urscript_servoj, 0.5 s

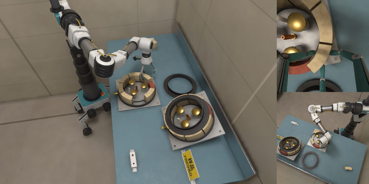R joints 69 87 -85 126 78 -78 14, 400 -446 70, -1 -1 -100, 89 45 -2, 46, tips 0 -32 199, 24 13 199, -25 13 199. Torso joints 377. Base. Camera -58 -1292 1086, 26 57 -78, 89 -45 -4
servoj([1.2044, 1.5213, -1.4764, 2.2061, 1.3667, -1.3659, 0.2437])
rq_move(189)
set_thumb([0.000, -0.032, 0.199])
set_index([0.024, 0.013, 0.199])
set_middle([-0.025, 0.013, 0.199])
set_torso([0.377])
set_base([0.000, 0.000, 0.0000])

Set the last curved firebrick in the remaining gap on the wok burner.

servoj([1.2177, 1.5288, -1.4608, 2.2153, 1.3849, -1.3878, 0.2412])
rq_move(173)
set_thumb([0.000, -0.034, 0.199])
set_index([0.030, 0.017, 0.200])
set_middle([-0.030, 0.017, 0.200])
